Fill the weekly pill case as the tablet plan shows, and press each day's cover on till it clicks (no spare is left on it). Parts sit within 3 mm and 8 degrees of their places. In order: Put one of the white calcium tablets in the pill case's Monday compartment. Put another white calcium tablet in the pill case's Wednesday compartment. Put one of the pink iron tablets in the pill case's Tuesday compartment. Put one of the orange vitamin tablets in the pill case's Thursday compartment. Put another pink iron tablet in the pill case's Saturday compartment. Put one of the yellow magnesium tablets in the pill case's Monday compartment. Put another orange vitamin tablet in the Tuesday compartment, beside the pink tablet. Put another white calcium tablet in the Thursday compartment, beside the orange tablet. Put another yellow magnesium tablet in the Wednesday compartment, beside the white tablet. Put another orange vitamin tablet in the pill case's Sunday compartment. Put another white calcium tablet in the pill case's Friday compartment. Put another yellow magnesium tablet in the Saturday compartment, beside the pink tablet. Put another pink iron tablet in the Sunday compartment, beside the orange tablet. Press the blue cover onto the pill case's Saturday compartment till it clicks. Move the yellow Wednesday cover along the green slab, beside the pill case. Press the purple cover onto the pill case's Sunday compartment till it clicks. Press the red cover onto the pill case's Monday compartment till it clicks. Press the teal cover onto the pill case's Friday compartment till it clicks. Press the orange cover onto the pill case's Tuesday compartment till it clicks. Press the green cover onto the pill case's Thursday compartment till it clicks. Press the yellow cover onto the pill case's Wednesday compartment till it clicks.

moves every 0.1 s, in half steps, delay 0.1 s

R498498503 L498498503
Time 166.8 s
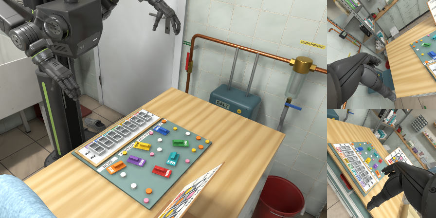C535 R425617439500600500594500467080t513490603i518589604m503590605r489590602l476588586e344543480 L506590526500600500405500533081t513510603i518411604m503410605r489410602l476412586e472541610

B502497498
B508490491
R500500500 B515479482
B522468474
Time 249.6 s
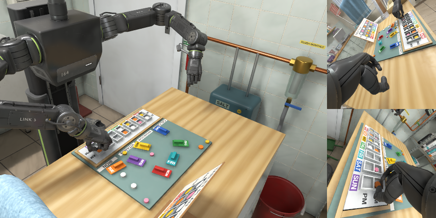C535 R454666424500600500591500541010t514522591i515554591m506537557r492534551l482534546e372593383 L536642507500600500511500599009t515476591i515445592m505464562r492466555l482467550e501590591

R566476431t500501500m500500503l500499502e541474499
R583486415m500500504r500500503e560484500
R589494410499502497500l501499502e562494501
R586506413i499500500r500500502
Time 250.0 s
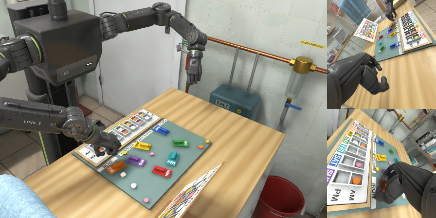C535 R466663412499600500591501541011t514523591i515556591m506537561r492534554l482533548e379590383 L536642507500600500511500599009t515476591i515445592m505464562r492466555l482467550e501590591

R573518424l500500501
R552528445l500500501
R530536467m500500501
R512534485
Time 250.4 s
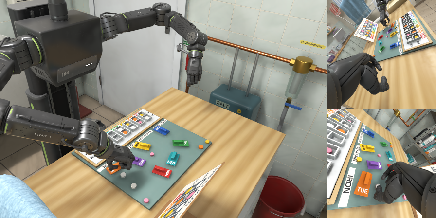C535 R476667401500600500591500541011t514523591i514556591m506537562r492534555l482533550e387594383 L536642507500600500511500599009t515476591i515445592m505464562r492466555l482467550e501590591

R502528494
R498522499
R497518501500500500500
R497512501
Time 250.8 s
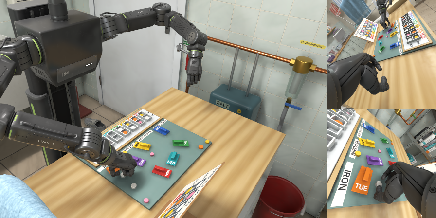C535 R477671401500600500591500540011t514523591i514556591m506537563r492534555l482532550e389597384 L536642507500600500511500599009t515476591i515445592m505464562r492466555l482467550e501590592

hold
hold
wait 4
R498500499t500505500i500495500
R498500499500498500500
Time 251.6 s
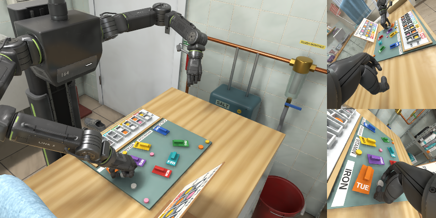C535 R477672401500600500591500540009t514524591i514555592m506537563r492534555l482532550e389597384 L536642507500600500511500599009t515476591i515445592m505464562r492466555l482467550e501590591

Ri501495500
Rt500498500i500499500
Rt500500499i500498499m500500498r500500499l500501499
Rm500500497r500500498l500500498
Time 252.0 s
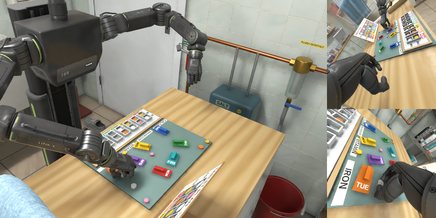C535 R477672400500600500591500541007t514525591i515552592m506537562r492534555l482533550e389597384 L536642507500600500511500599009t515476591i515445592m505464562r492466555l482467550e501590591

Rt500502499i500497499
R497494501m500500497r500500498l500500498
R497474503t500502499r500500498
R496454511t500503499e494472500
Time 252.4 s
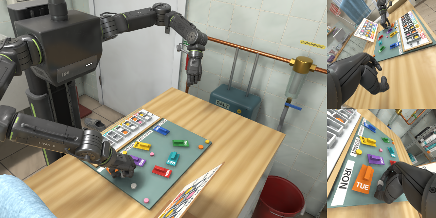C535 R476671401500600500591500541006t514525590i515551592m506537558r492534552l482533547e389597384 L536642507500600500511500599009t515476591i515445592m505464562r492466555l482467550e501590591

R490446541l501501499e496458500
R482452579m500500499
R476468609500502500500
R472482625
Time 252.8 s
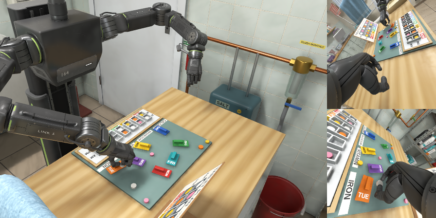C535 R475664410500600500591500541006t514526590i515551592m506537557r492534551l482534546e388590384 L536642507500600500511500599009t515476591i515445592m505464562r492466555l482467550e501590591

R470492630
R468498631
R466500624
R464500613
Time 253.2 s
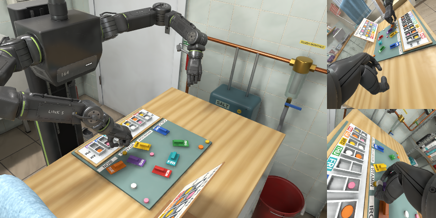C535 R470663431500600500591501541006t514526590i515551592m506537557r492534551l482534546e392588385 L536642507500600500511500599009t515476591i515445592m505464562r492466555l482467550e501590591

R468508586
R475514559
R483518532
R490518513
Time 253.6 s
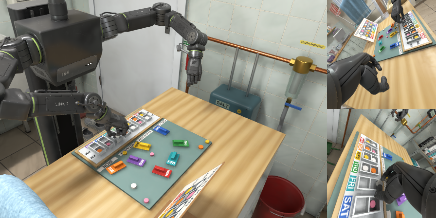C535 R466665443500600500592500540006t514526590i515551592m506537557r492534551l482534546e394593385 L536642507500600500511500599009t515476591i515445592m505464562r492466555l482467550e501590591

R496518505
R497516501
R497512501
R498506499
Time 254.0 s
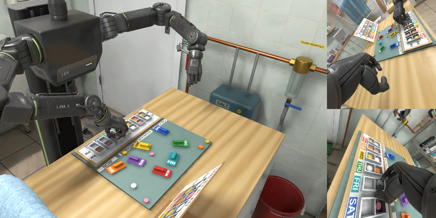C535 R465668443500600500591500540006t514526590i515551592m506537557r492534551l482534546e395595385 L536642507500600500511500599009t515476591i515445592m505464562r492466555l482467550e501590591

hold
hold
hold
hold
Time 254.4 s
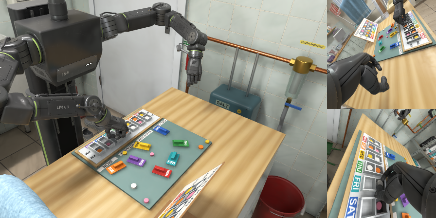C535 R465668443500600500591500540006t514526590i515551591m506537557r492534551l482534546e395595385 L536642507500600500511500599009t515476591i515445592m505464562r492466555l482467550e501590591

hold
Rt500501500i500499500
Rt500501500i500500501
R498500499500498500500t500499500i500501500
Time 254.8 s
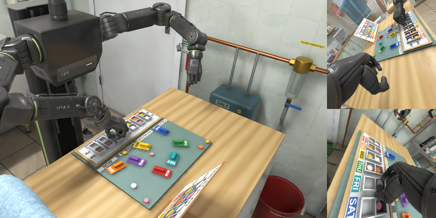C535 R465668443500600500591500540006t514525591i515551591m506537557r492534551l482534546e395595385 L536642507500600500511500599009t515476591i515445592m505464562r492466555l482467550e501590591

R498498499t500498500i500502500
R502484490500496500500
R509472478500494500500t500499500
R524470451500490500500i499502500m500500502r500500501l500500501e502446505
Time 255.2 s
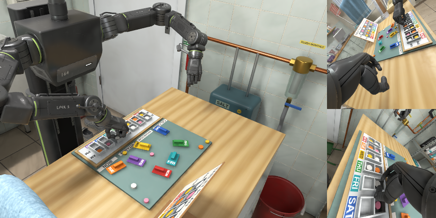C535 R466666442500600500591500542008t514524591i515553591m506537557r492534551l482534546e394593385 L536642507500600500511500599009t515476591i515445592m505464562r492466555l482467550e501590591

R537478429500486500500m500500503r500500502e502452505
R543496418498484499500m500500504e505474504
R541512424499486497500i500501500r500500502l500500501e506502500
R528526445501490498500m500500502l500500501e511516500 Le501494496
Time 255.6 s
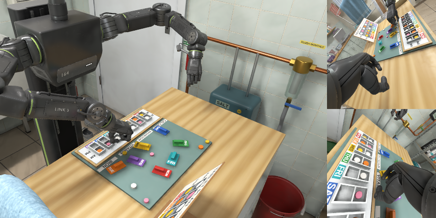C535 R472665430499600500587501549009t514524591i515555591m506536561r492534553l482534547e395588385 L536642507500600500511500599009t515476591i515445592m505464562r492466555l482467550e501590591

R515534467501494498500r500500502l500500501
R503532486l500500501
R500524496
R498520499
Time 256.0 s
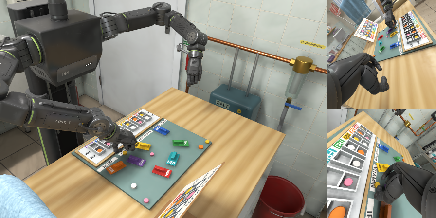C535 R475670426500600500586500552009t514524591i515555591m506536562r492534555l482534549e396591385 L536642507500600500511500599009t515476591i515445592m505464562r492466555l482467550e501590591

R497518501l500499501
R497512501
hold
hold
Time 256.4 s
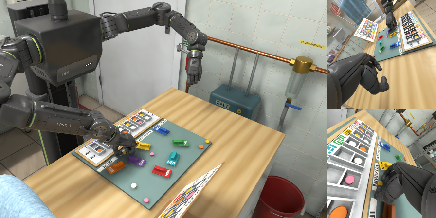C535 R475672426500600500586500552009t514524591i515555591m506536562r492534555l482533550e397592385 L536642507500600500511500599009t515476591i515445592m505464562r492466555l482467550e501590591

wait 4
R497500501500498500500t500505500i500495500
hold
hold
Rt500498500i500499500
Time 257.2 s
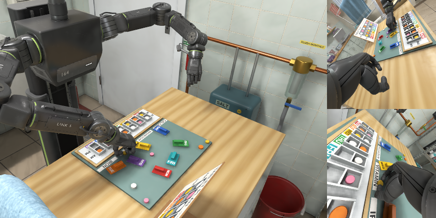C535 R475672426500600500585500552004t514527591i515552592m506536562r492534555l482533550e397592385 L536642507500600500511500599009t515476591i515445592m505464562r492466555l482467550e501590591

Rt501500499i501498499m500500499r500500499
Rm500500498r500500498l501500498
Ri500497499m500500497
R497496501t500502499r500500498
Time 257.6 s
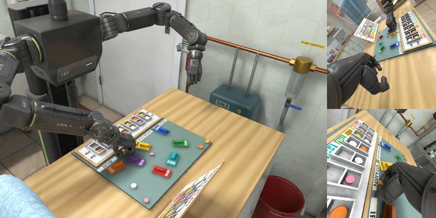C535 R475672426500600500585500552005t515526590i516551591m506537560r492534554l482533549e397592385 L536642507500600500511500599009t515476591i515445592m505464562r492466555l482467550e501590591

R495474502m500500498r500500498l500501498
R487452506500498500500
R456444524500494500500r499500498
R423452543500488500500m500500499e445470491
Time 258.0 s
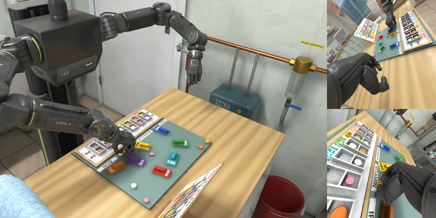C535 R474668427500600500585500553004t515526590i515550591m506537558r492534552l482534546e394589385 L536642507500600500511500599009t515476591i515445592m505464562r492466555l482467550e501590591

R400472557500484500500e432492488
R397488560500484500500e433516491 Le504504495
R413504552500486500500
R436514537500488500500
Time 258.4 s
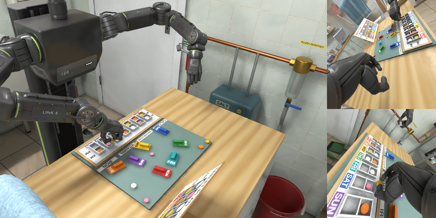C535 R459663435500600500581500559004t515526590i515550591m506537557r491534551l482534546e383590383 L536642507500600500511500599009t515476591i515445592m505464562r492466555l482467550e501590591

R461518521
R480520512
R491518505
R497516503
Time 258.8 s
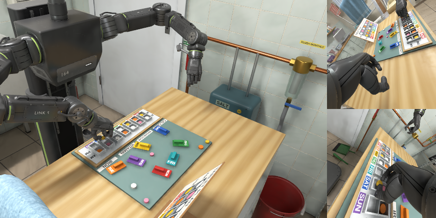C535 R453666439501600500578500563004t515526590i515550591m506537557r491534551l482534546e381593383 L536642507500600500511500599009t515476591i515445592m505464562r492466555l482467550e501590591

R497510501
hold
hold
hold
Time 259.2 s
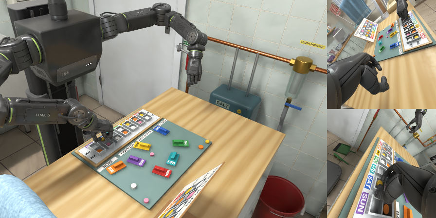C535 R453668439500600500578500563004t515526590i515550591m506537557r491534551l482534546e381593383 L536642507500600500511500599009t515476591i515445592m505464562r492466555l482467550e501590591

hold
hold
hold
R498500499
R501500498
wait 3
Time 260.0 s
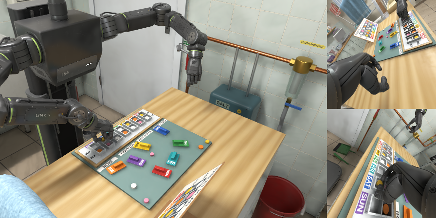C535 R453668439500600500578500563004t515526590i515550591m506537557r491534551l482534546e381593383 L536642507500600500511500599009t515476591i515445592m505464562r492466555l482467550e501590591

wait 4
Rt500501500
R497500501500498500500t500501500i500499500
Rt500499500i500501500
R500498500t500498500i500502500
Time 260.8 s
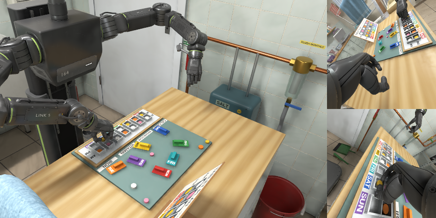C535 R453668439500600500578500563004t515526590i515550591m506537557r491534551l482534546e382593383 L536642507500600500511500599009t515476591i515445592m505464562r492466555l482467550e501590591

R512484496t500497500i500503500
R532470491t500499500
R568468481i499502500m500500502r500500502l500500501
R596476474i499502500m500500503
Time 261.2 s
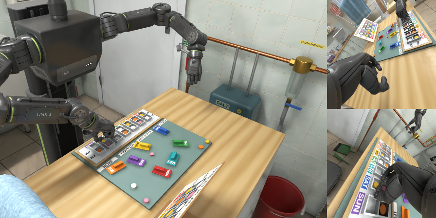C535 R456665438500600500577500563008t514524590i515553591m506537557r491534551l482534546e385591383 L536642507500600500511500599009t515476591i515445592m505464562r492466555l482467550e501590591

R620486468m500500504r500499502l500500501
R629492467500502500500r500500502l500500501e597502521
R632496466l500500501e597514526
R630500465m499500501r500500502l500500501e594526529
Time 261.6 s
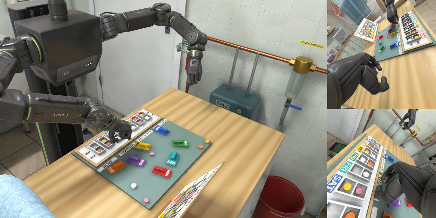C535 R475663433499600500578501563008t514525590i515554591m506536561r491534554l482534548e400591386 L536642507500600500511500599009t515476591i515445592m505464562r492466555l482467550e501590591

R623508467l500500501e589536531 Le501498498
R608518472e580540536
R579530480
R546536486l501500501
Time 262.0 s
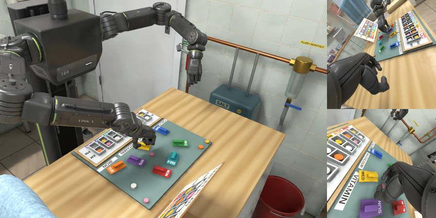C535 R495665427499600500578501563008t514524590i515555591m505536562r491534555l481534549e413596391 L536642507500600500511500599009t515476591i515445592m505464562r492466555l482467550e501591592

R520534493
R506528496
R498522499l500499500
R498518499
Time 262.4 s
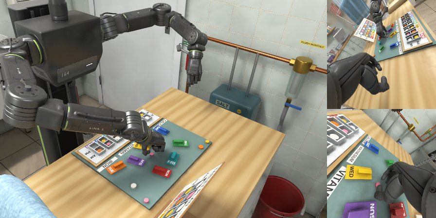C535 R499670426499600500578500563008t514524590i515555591m505536562r491533555l482534550e415600393 L536642507500600500511500599009t515476591i515445592m505464562r492466555l482467550e500591592

R497514501l500499501
hold
hold
hold
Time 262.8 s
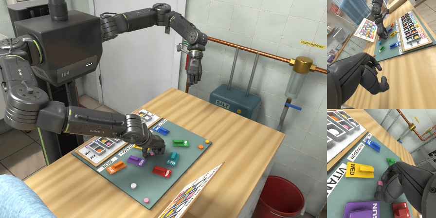C535 R500672426500600500578500563008t514524590i515555591m505536562r491533555l482533550e416602393 L536642507500600500511500599009t515476591i515445592m505464562r492466555l482467550e500591592

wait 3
Rt500505500i500495500
R496498499
R496498499501498498500i501495500
Rt500497500i500499500
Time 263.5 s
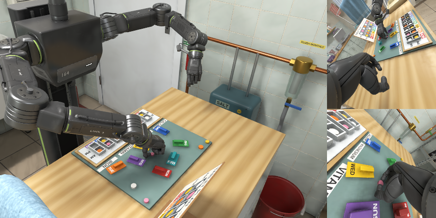C535 R499672426500600500578500563003t514528590i515552592m505536562r491533555l482533550e415602393 L536642507500600500511500599009t515476591i515445592m505464562r492466555l482467550e501591592

Rt500499499i500498498m500500499r500500499l501500499
R497500501500500500500m500500498r500500498l501500498
Rt500501499i500498499m500500497r500500497
R497494501l500500498
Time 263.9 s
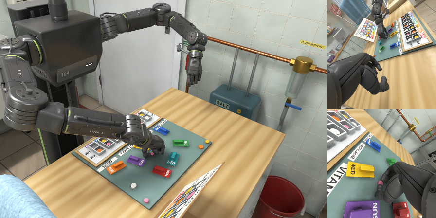C535 R499672426500600500577500563004t514526590i515550590m505536560r491533554l482533549e415602393 L536642507500600500511500599009t515476591i515445592m505464562r492466555l482467550e501591592

R496476500t500502500m500500498
R487454499i500498500r500501498l500501498
R457446496
R419450492m500501499e431456467 Le504498495
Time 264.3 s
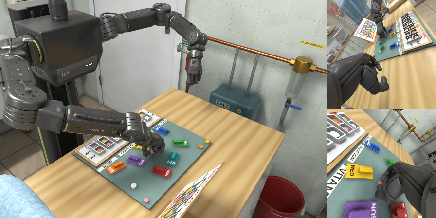C535 R499668426500600500577500563003t514527590i515550591m505536558r492534552l482533547e413599392 L536642507500600500511500599009t515476591i515445592m505464562r492466555l482467550e500591592

R390466491t501503499e406458461
R373482491i501497499
R366494492
R366498492
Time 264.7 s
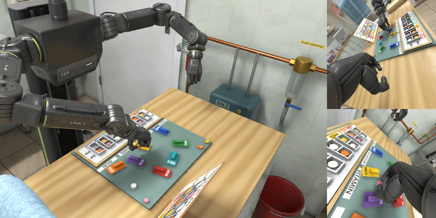C535 R482663425501600499578500563004t515527590i515550592m505537557r492534551l482534546e397593385 L536642507500600500511500599009t515476591i515445592m505464562r492466555l482467550e501591592

R365500498501502503500
R368500508e383496491
R375500524e396494498 Le504498495
R390502534
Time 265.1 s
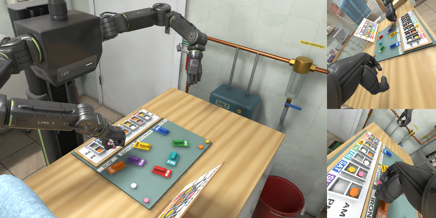C535 R461663424501600500578500562004t515527590i516550592m505537557r492534551l482534546e377592383 L536642507500600500511500599009t515476591i515445592m505464562r492466555l482467550e501591592

R415508535
R440516528
R465520518
R484520509
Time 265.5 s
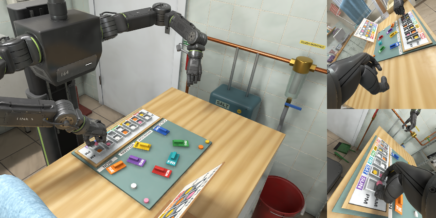C535 R447664429500600500578500562004t515527590i516550592m505537557r492534551l482534546e368593383 L536642507500600500511500599009t515476591i515445592m505464562r492466555l482467550e501590591

R494518504
R497516501
R497510501
hold
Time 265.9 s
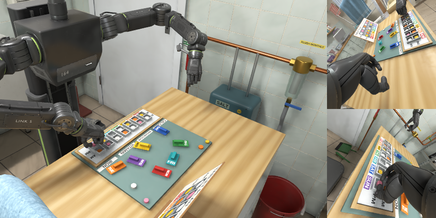C535 R446667430500600500578500562004t515527590i516550592m505537557r492534551l482534546e369594383 L536642507500600500511500599009t515476591i515445592m505464562r492466555l482467550e501590591

hold
hold
hold
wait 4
R497502501
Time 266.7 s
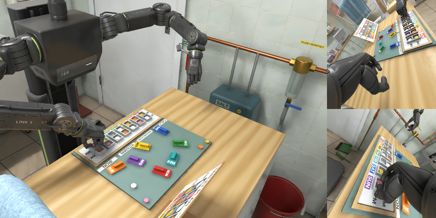C535 R446668430500600500578500562004t515527590i516550592m505537557r492534551l482534546e369594383 L536642507500600500511500599009t515476591i515445592m505464562r492466555l482467550e501590591

hold
hold
hold
Rt500501500i500499500
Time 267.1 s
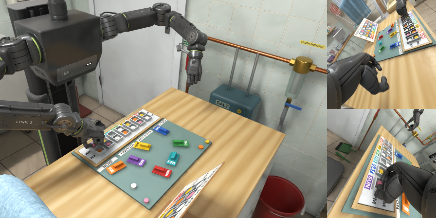C535 R446668430500600500578500562004t515527590i516549591m505537557r492534551l482534546e369594383 L536642507500600500511500599009t515476591i515445592m505464562r492466555l482467550e501590591

R498502499500498500500t500501500i500500501
Rt500499500i500501500
R498496499t500498500i500502500
R498476495t500497500i500503500
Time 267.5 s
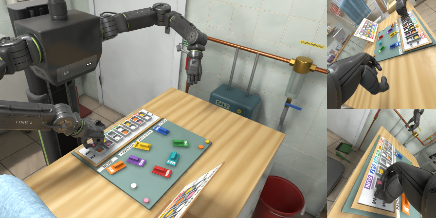C535 R446668430500600500578500563005t515526590i516550591m505537557r492534551l482534546e369594383 L536642507500600500511500599009t515476591i515445592m505464562r492466555l482467550e501590591

R498452484i500503500
R498446452t500499500i499503500m500500502r500500502l500500501
R497456421m500499504r500499502l500499502
R498474413500502500500r500500503
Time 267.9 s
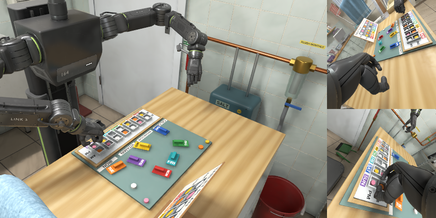C535 R446661424500600500578500563008t515524590i515554591m505537559r492534553l482533547e364593384 L536642507500600500511500599009t515476591i515445592m505464562r492466555l482467550e501590591

R498486424m500500503r500500502l501499502
R498494452
Rr500500501l500500501
Rr500500501l500500501
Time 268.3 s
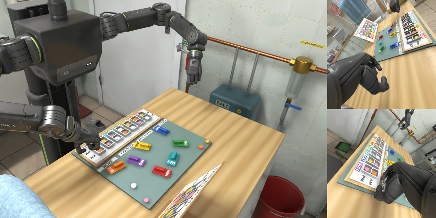C535 R446659414500600500578500562009t515524590i515554591m505537562r492534555l482532549e360593385 L536642506500600500511500599009t515476591i515445592m505464562r492466555l482467550e501590591

R498500499
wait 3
Rt500500501i500501502m500500501
Rt500494507i499508509m500501510
Rt500482513i499520513m499510527
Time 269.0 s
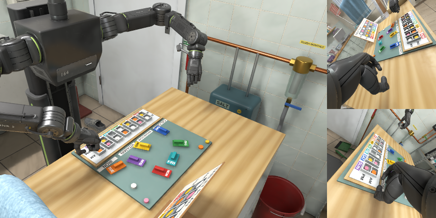C535 R446659414500600500578500562011t515523593i514557595m505536565r492534555l482532550e360593385 L536642507500600500511500599009t515476591i515445592m505464562r492466555l482467550e501590591

Rt500473512i502529510m499535539
Rt499473506i505525504m500546531
Rt498483501m500542515
Rt498491498i504505499m501524502
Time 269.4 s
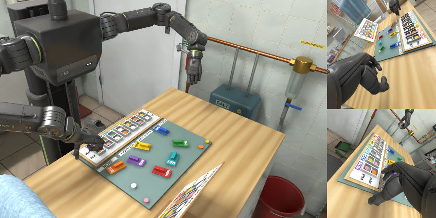C535 R446659414500600500578500562078t514493604i518588605m504580605r492534555l482532550e360593385 L536642507500600500511500599009t515476591i515445592m505464562r492466555l482467550e501590591

Rt499497499m501510500
hold
hold
hold
R519500516501496498500t500510501i500495501m500494500
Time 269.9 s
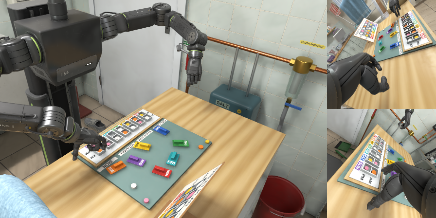C535 R446659414500600500578500562080t513490603i520589604m505590605r492534555l482532550e360593385 L536642507500600500511500599009t515476591i515445592m505464562r492466555l482467550e501590591

R543500534501494498500t500516501i500489501m500489500e562486490
R572500556500490500500t500515501i500487501m500489500e604482487
R592500571500486500500t500512500i500488500m500488500e630478491
R604500580500484500500t500512500i500489500m500488500
